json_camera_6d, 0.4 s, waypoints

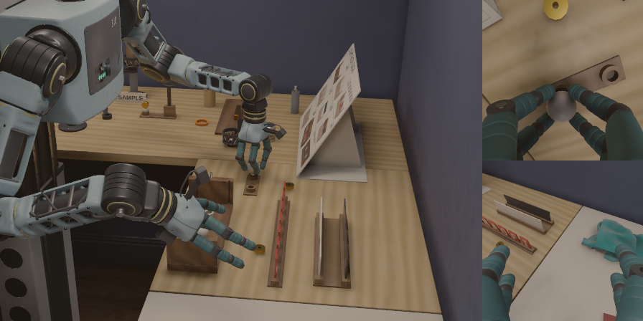R -24 131 1247, 74 38 55, 40 41 -82, 112, tips 19 -66 131, 19 66 131, -19 66 131, -19 -66 131. L 34 13 1903, -2 90 44, -52 37 -77, 13, tips 19 13 131, 19 -16 131, -19 -17 131, -19 15 131. Base. Camera 895, 1 -90 -44
{"right": {"position": [-0.024, 0.131, 1.247], "rotation": [0.535, -0.831, -0.151, 0.404, 0.408, -0.818], "gripper": 0.112, "thumb": [0.019, -0.066, 0.131], "index": [0.019, 0.066, 0.131], "middle": [-0.019, 0.066, 0.131], "ring": [-0.019, -0.066, 0.131]}, "left": {"position": [0.034, 0.013, 1.903], "rotation": [0.854, 0.242, -0.461, -0.521, 0.370, -0.769], "gripper": 0.013, "thumb": [0.019, 0.013, 0.131], "index": [0.019, -0.016, 0.131], "middle": [-0.019, -0.017, 0.131], "ring": [-0.019, 0.015, 0.131]}, "base": [0.000, 0.000, 0.000]}

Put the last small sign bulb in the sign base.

{"right": {"position": [-0.024, 0.131, 1.247], "rotation": [0.535, -0.831, -0.152, 0.404, 0.410, -0.818], "gripper": 0.112, "thumb": [0.019, -0.066, 0.131], "index": [0.019, 0.066, 0.131], "middle": [-0.019, 0.066, 0.131], "ring": [-0.019, -0.066, 0.131]}, "left": {"position": [0.033, 0.013, 1.903], "rotation": [0.854, 0.241, -0.461, -0.520, 0.370, -0.770], "gripper": 0.000, "thumb": [0.019, 0.006, 0.129], "index": [0.019, -0.006, 0.127], "middle": [-0.019, -0.007, 0.127], "ring": [-0.019, 0.005, 0.127]}, "base": [0.000, 0.000, 0.000]}
